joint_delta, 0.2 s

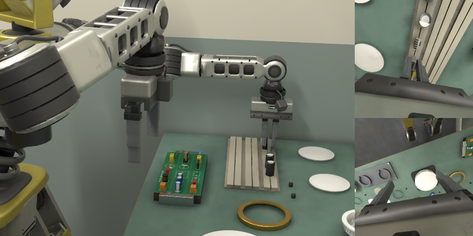R joints 112 45 -86 125 -66 96 -97, 313 -137 1070, 0 0 -100, 0 100 0, 110. L joints 58 52 -50 58 66 -92 93, 509 476 851, 0 0 -100, -100 -8 0, 13. Torso joints 397. Base. Camera 527 -961 1411, -18 93 -33, 98 20 2

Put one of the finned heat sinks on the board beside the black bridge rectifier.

L493528513576513467543487 B500500500
